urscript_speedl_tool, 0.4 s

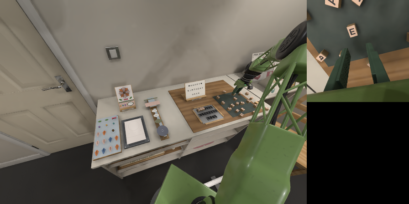R 737 618 692, -1 100 0, -97 -1 -25, 33. Base. Camera 687, 0 73 69, 100 0 0

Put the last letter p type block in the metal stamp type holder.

speedl(in_tool([-0.030, -0.211, 0.046, 0.00, -0.01, -0.93]), a=5)
rq_move(174)
set_base([0.000, 0.000, 0.000])
